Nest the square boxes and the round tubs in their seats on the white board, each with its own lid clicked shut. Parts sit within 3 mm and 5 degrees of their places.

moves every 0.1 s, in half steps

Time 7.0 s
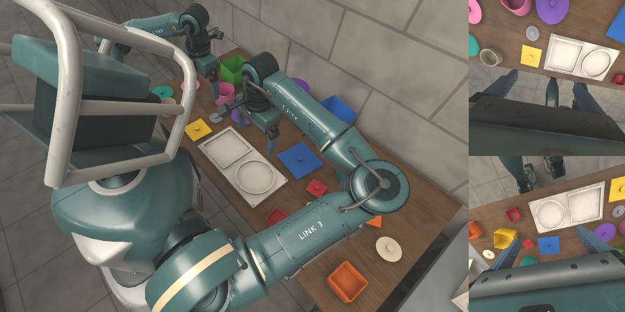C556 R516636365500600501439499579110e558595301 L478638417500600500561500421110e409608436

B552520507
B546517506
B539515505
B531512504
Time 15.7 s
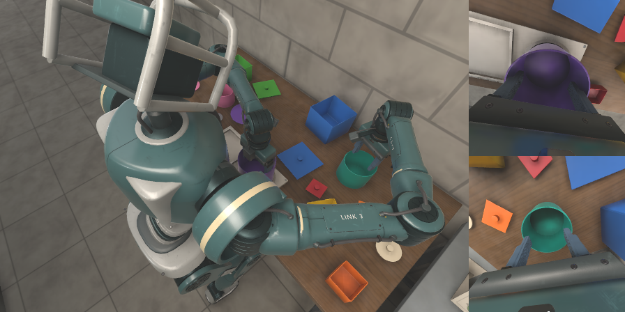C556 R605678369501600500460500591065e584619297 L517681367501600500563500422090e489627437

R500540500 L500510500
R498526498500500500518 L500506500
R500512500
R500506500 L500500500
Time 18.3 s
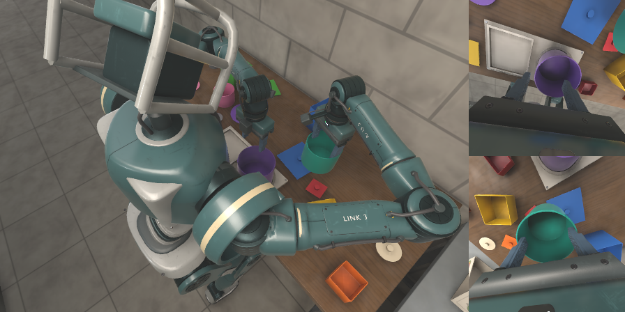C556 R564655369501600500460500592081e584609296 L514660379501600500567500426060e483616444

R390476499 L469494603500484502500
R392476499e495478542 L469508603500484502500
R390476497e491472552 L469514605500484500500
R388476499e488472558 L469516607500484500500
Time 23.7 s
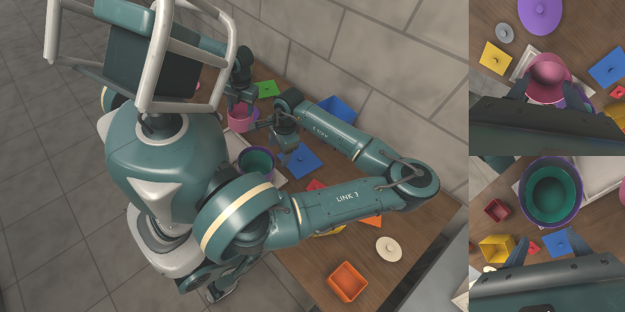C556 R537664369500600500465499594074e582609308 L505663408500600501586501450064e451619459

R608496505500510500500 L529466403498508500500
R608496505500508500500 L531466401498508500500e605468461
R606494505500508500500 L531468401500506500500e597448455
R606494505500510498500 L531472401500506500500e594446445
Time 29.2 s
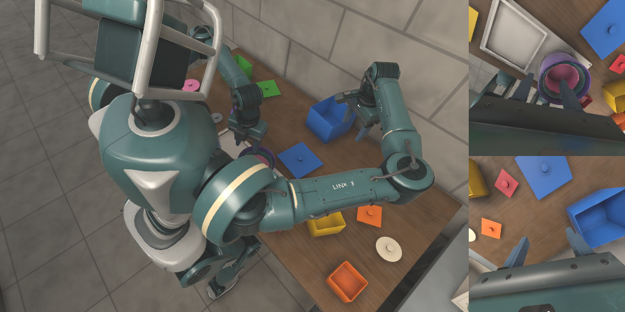C556 R594661392500600500474500597074e582610318 L508668378500600500587500450052e473615445

B499511524
hold
hold
hold
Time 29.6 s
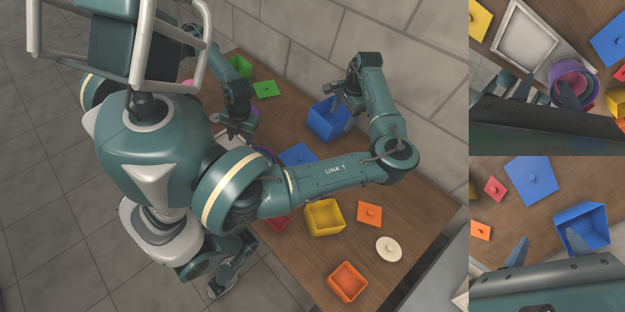C556 R589661399500600500470500595074e580610325 L504668382500600500589500454052e467615448

hold
hold
hold
R500500502 L500500502
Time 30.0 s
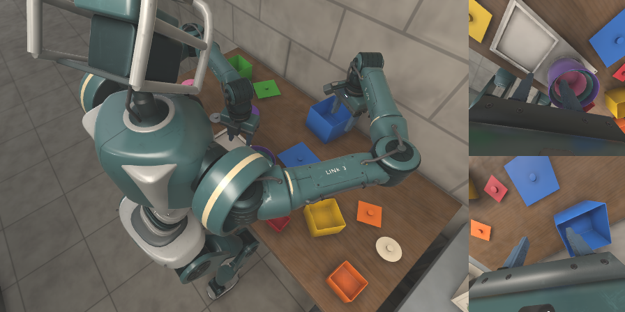C556 R589661399500600500470500595074e580610325 L504668382500600500589500454052e467615447

R502500512500498500500 L498500516500498500500
R503502526500494500500 L495498534500496500514
R509504552500486500500 L494496564500492500500
R512506574500480500500 L492494590500488500500
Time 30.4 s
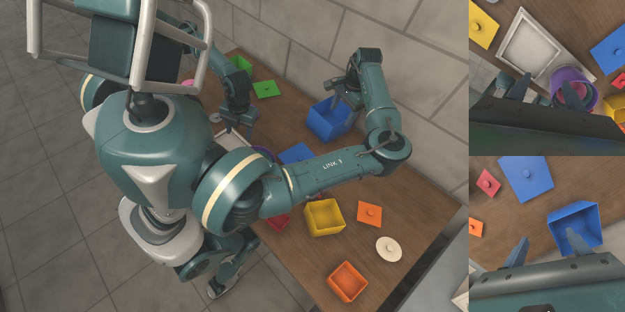C556 R591661407500600500463500593074e578610331 L503667392500600500591500458066e461615451

R514508590502478498500 L489492608500486500500
R513510594502478498500 L487492612500484500500
R512516574502482498500 L489494610500484500500
R509522550502486498500 L489494612500486500500
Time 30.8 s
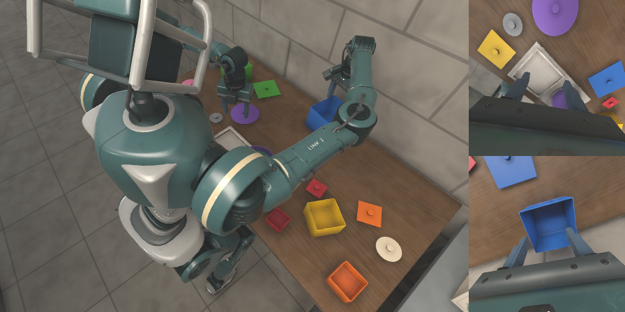C556 R593664424500600501450500587074e569611351 L501666415500600499595500468066e443615460

R505524524 L489492612500486500500
R502520508 L487492610502484500500
R502514502 L487494610502484500500
R502508500500500500500 L489494612502486500500
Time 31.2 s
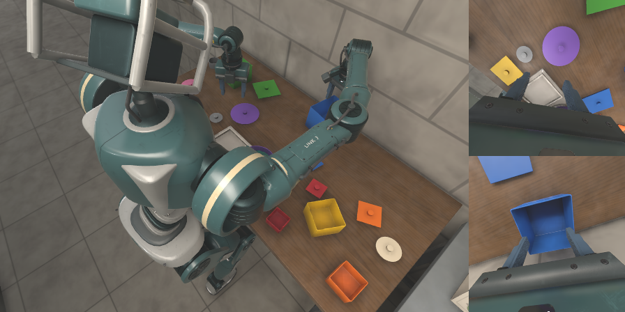C556 R594668426501600501449499586074e566614355 L498664439500600500598500479066e428614463

R500504500 L489492612500486500500
L489492610500486500500
L489492612502484500500
L489494610502484500500
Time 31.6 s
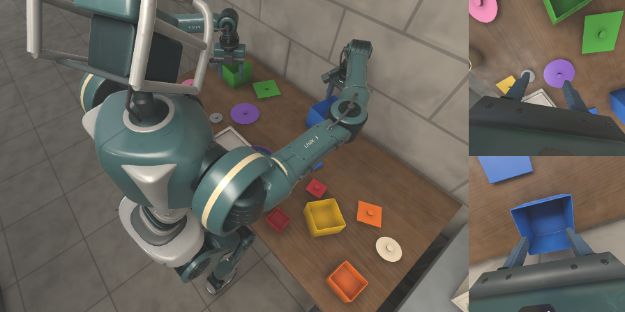C556 R594668426501600501449500586074e566614356 L496663463500600500599500490066e422614463

L489494610500486500500
L487494610500486500500
L489492606502486500500
L491494598502486500500
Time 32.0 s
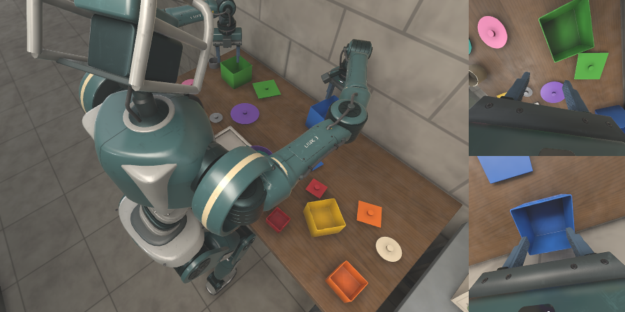C556 R594668426501600501449500586074e566614355 L494661486500600499600500500066e422614463

L494496574502490500500
L495498548502494500500
L499498522
L502500508500498500500
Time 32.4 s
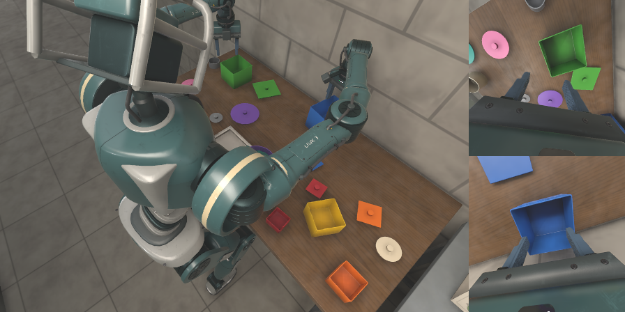C556 R594668426501600501449500586074e566614355 L493661495500600500600500504066e425613463

L502500500
hold
hold
hold
R500520500
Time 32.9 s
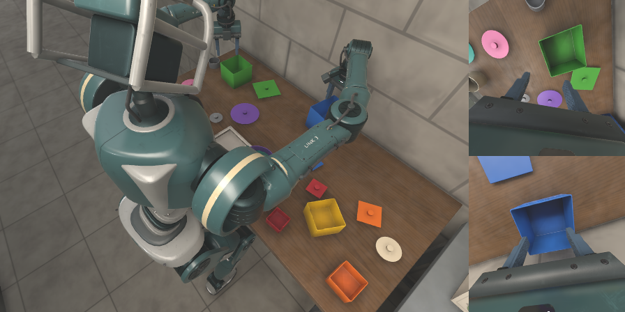C556 R594668426501600501449500586074e566614355 L493661495500600500600500505066e426613463

R500540500
R500566500
R502574500
R500564500
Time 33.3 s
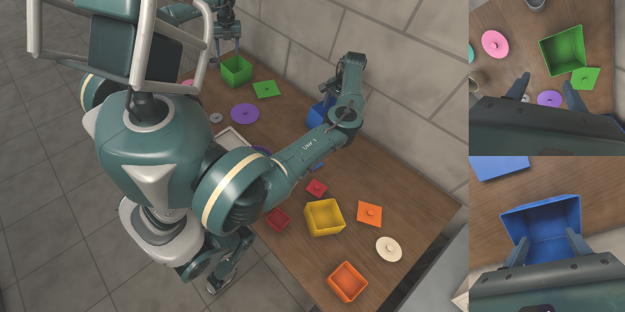C556 R594680426500600501449500586074e565620356 L493661495500600500600500505066e426613463

R500538500500500500519
R500518500
R500508500
hold
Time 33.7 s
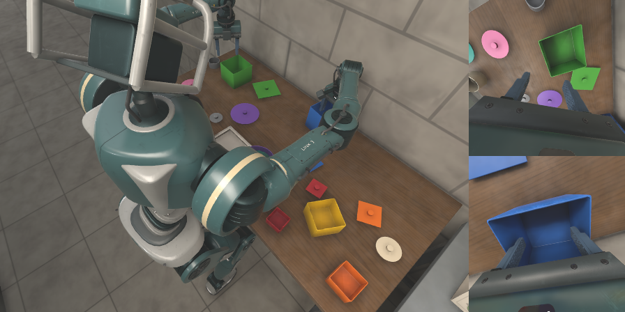C556 R594686426500600501449500586090e564623357 L493661495500600500600500505066e426613463

hold
R500488500 L502502504500496500500
R500472500 L506506508500490500500
R492442498 L512510514500478500500
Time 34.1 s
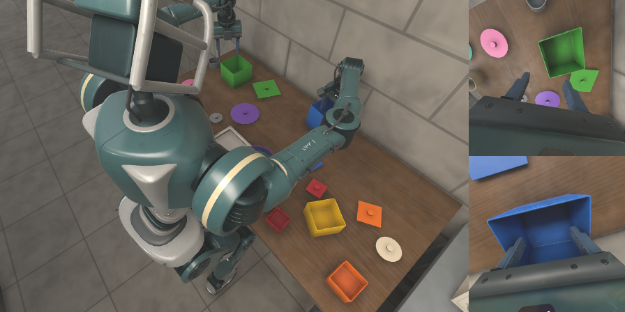C556 R594682426500600501449500586091e565621356 L494661496500600500599500510066e426613463

R476422493 L515514520500470500500
R452418489500498500500 L519516525502464500500
R430430482500496500500 L519518527502462500500
R413446478 L519520529500460500500
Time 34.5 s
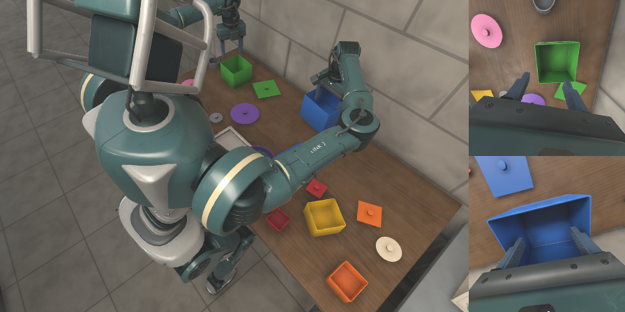C556 R582666423501600501447500585091e570613349 L498665501500600500593500536066e433614462

R403462475500496500500 L519520527500462500500
R397472473 L517524522502468500500
R395480473500496502500 L513526518502474500500
R393482473500496502500 L508528512500484500500
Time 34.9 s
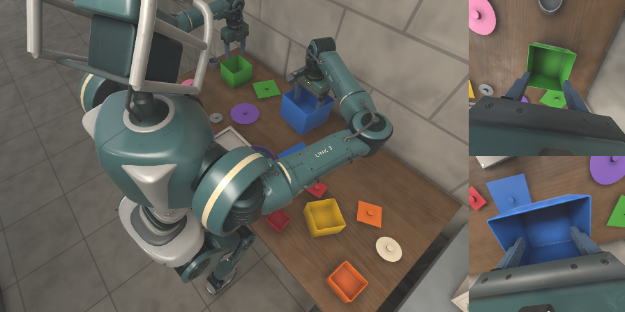C556 R560661418501600502445499584091e573610343 L501670506500600500583500556066e441616460

R391482473498496502500 L504526506
R393482473498496502500 L502518502
R393484473500496502500 L500510500
R393484473500496502500e487482520
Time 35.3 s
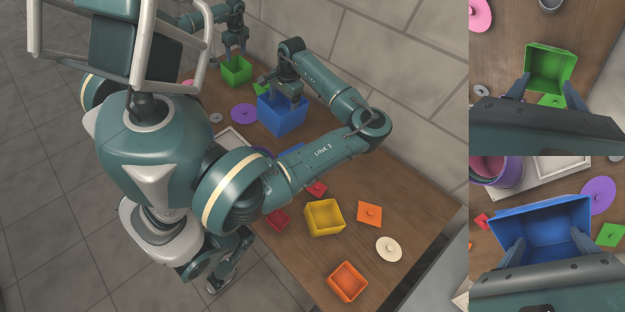C556 R538657412500600501443499582091e573609344 L502674506500600500582501557066e443618460

R395482475500496500500 L500502500
R397482475500496500500
R395484473500496502500
R395488473500496502500
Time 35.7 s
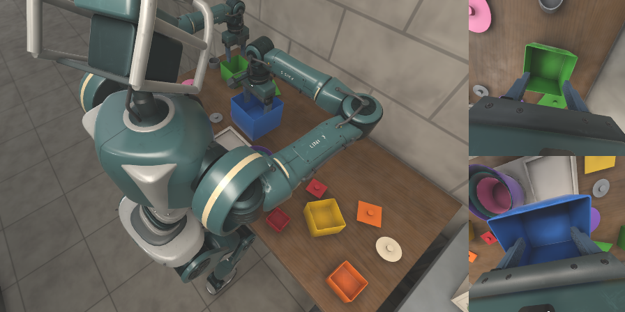C556 R515654406500600501440499580091e568605351 L502674506500600500582500557066e443618460

R395494473498496500500
R403510475500496500500
R413530478500496500500
R434558482
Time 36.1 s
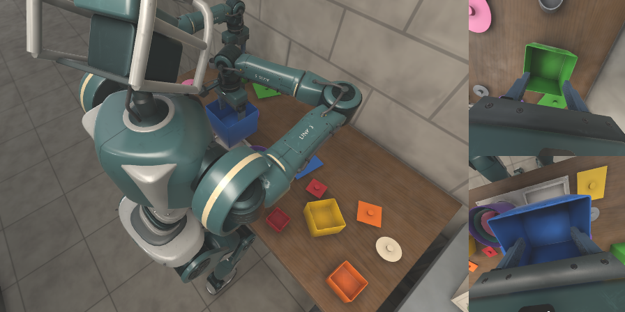C556 R495658402501600501438500579091e560604361 L502674506500600500582500557066e443618460

R456576489500498502500
R478582495
R492576498
R500556500
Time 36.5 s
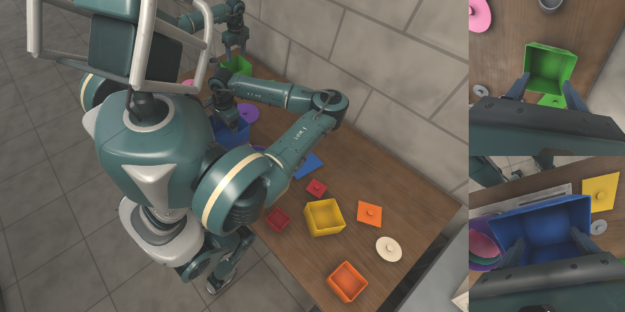C556 R491674400500600501438499578091e557613364 L502674506500600500582500557066e443618460

R502534500
R500518500
R500508500
R500502500
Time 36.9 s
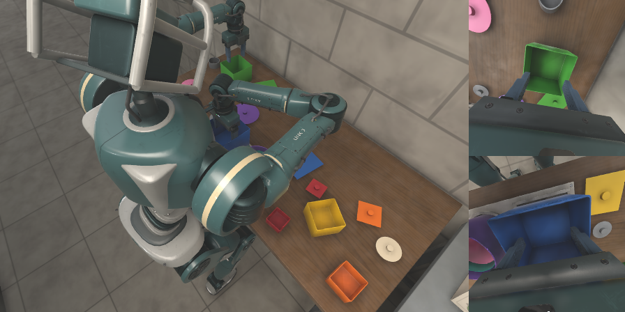C556 R491678401500600501438499578091e557616364 L502674506500600500582500557066e443618460

hold
hold
R500508498 L500512500
R500516498 L500526500
R500518500 L500542500
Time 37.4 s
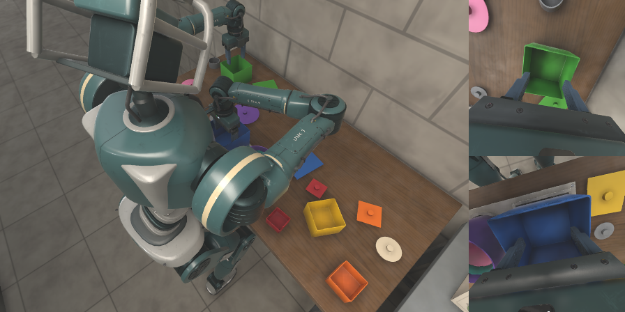C556 R491680400500600501438499578091e557617364 L502677506500600500582501557066e443619459

R500514500 L502546500
R500508500 L500538500
R500504500 L500524500500498500520
R500502500 L500512500
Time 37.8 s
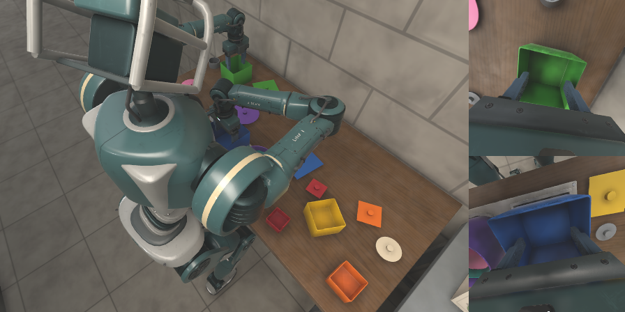C556 R491682400500600501438499578091e557618364 L502685506499600500582501557075e444623459

L500506500
L500502500
hold
hold
R500500500 L500488500
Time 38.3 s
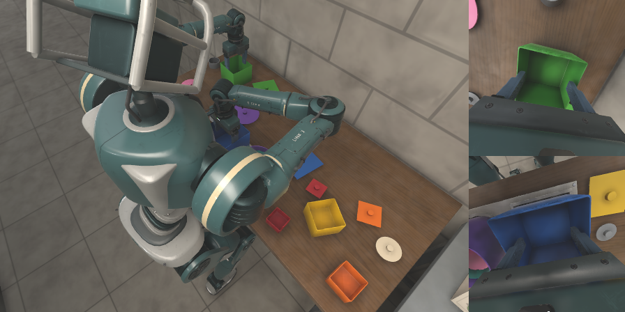C556 R491682400500600501438499578091e557618364 L502685506499600500582501557083e444623459

R500502500 L500470498502502498500
R498504500 L500440490502506498500
R498504500500500500490 L497420474500510500500
R500500500500500500490 L495416450500520500500
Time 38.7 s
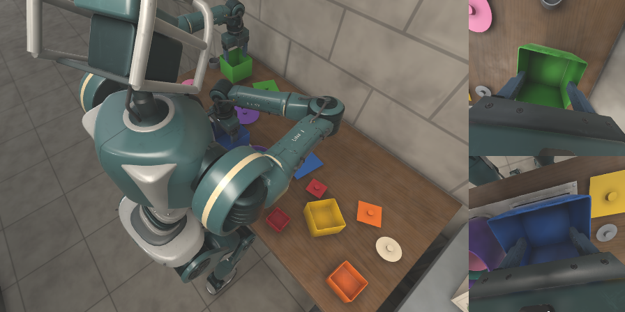C556 R491683400500600501438499578081e557619365 L501672502500600500585500553083e440618460

R500500500500500500492e500502500 L494428428500530500500e446464513
R500498500e498494502 L492446414500534500500
R500494500 L493462408498536502500
R500484500 L491474406498538502500
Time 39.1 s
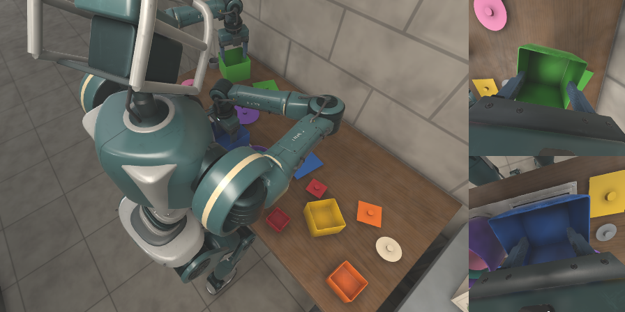C556 R491682401500600501438499578077e557618365 L500661484500600501595500530083e429613463

R500470498 L493480406498540500500
R502446498 L491482406498540500500
R504430498 L493482406498538500500
R516438492500502500500 L493482406500538500500
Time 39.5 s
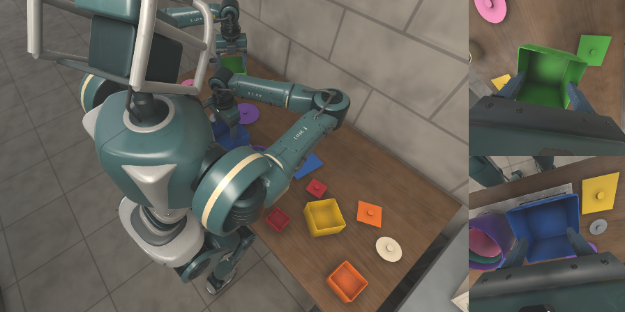C556 R492670400500600501438499578077e558612364 L498657464500600501600500502083e423612463

R535458479500506500472 L493484406500538500500
R561482462500510500500 L493484406498538502500
R581498448500514500500 L495482406498538502500
R590506438498514500500 L495482406500538500500
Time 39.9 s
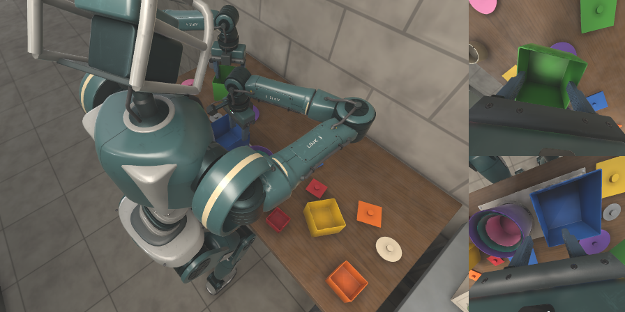C556 R506667391500600502444499583054e568610353 L496654444500600501597500474083e423611463

R592506435498514500500 L493482406500538500500e518484498
R590506432498516498500 L491482406498538500500
R588508430500516498500 L493482406498538502500
R586508426500516500500 L493484406500540502500
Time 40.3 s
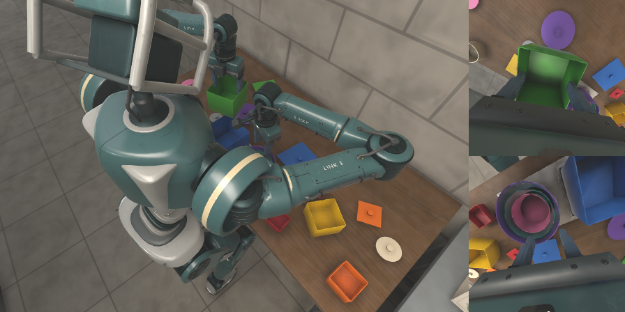C556 R524668377500600501454499589049e579611329 L494650424500600501585501448083e429608462

R586506424498516500500 L493486406500538500500
R584506424498514498500e512500362 L493488408500538500500
R582506422500514498500 L492492412498536500500
R578506420500516500500 L494502426498530500500
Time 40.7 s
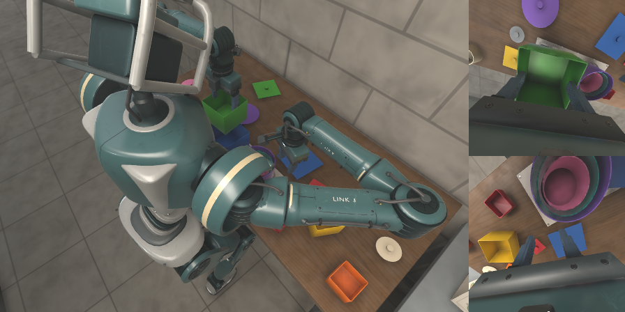C556 R542670360501600502464499593049e581612299 L492648405500600501568500427083e440605460

R576508418498516500500 L496512444500522500500
R576506418498516498500 L497520468500512502500
R574506414500516498500 L498522488
R570508412500516500500 L500516498498502500500
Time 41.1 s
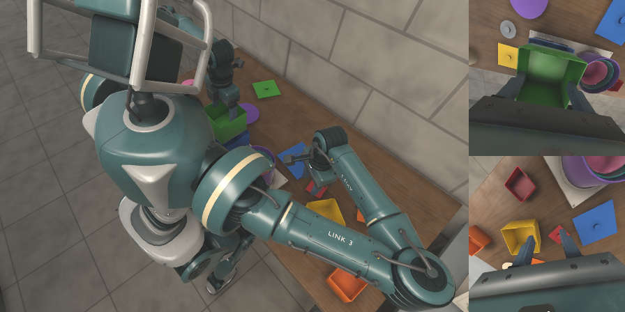C556 R558671342501600501475499597049e572614270 L491652399499600501562501421083e446606458

R566512414498514500500 L500510502
R556516426498512500500
R544520441500510500500
R525522467500506498500
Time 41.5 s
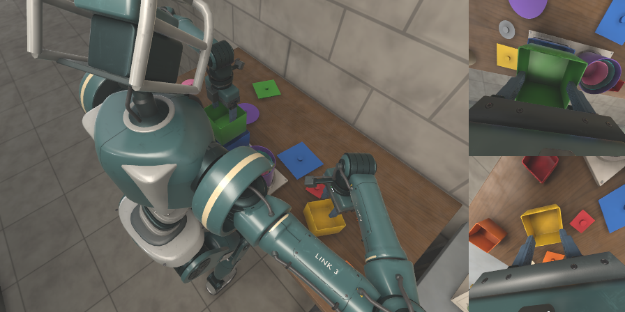C556 R569675327501600501483499599049e559615253 L491653400500600500561500421083e446608458

R508522486
R500516498
R500508502
R500504502
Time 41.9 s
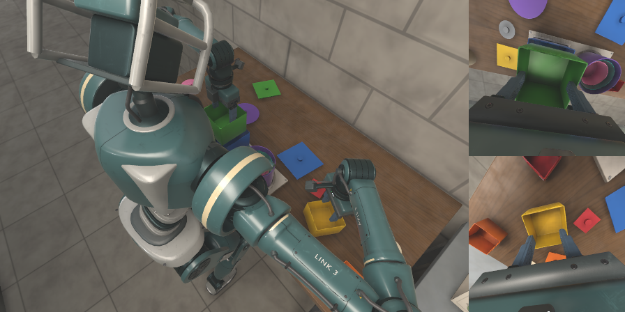C556 R569678327501600501483499599049e558614252 L491653400500600500562500421083e446607458

hold
hold
hold
R500512500 L502514498
R500526500 L502532498
